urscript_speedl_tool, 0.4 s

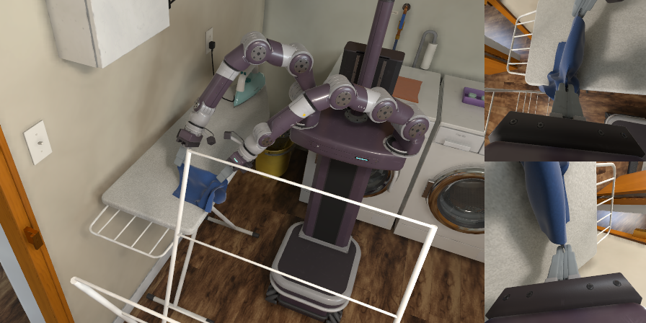R -179 975 1183, -39 82 -41, -38 -55 -75, 3. L -20 971 1103, -60 79 -9, 41 40 82, 4. Camera 1945, 3 63 78, 100 -5 0

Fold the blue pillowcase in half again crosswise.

speedl(in_tool([-0.001, -0.105, 0.009, -0.15, 0.00, 0.03]), a=5) # right
rq_move(239) # right
speedl(in_tool([-0.009, 0.097, 0.028, 0.09, -0.01, 0.05]), a=5) # left
rq_move(255) # left
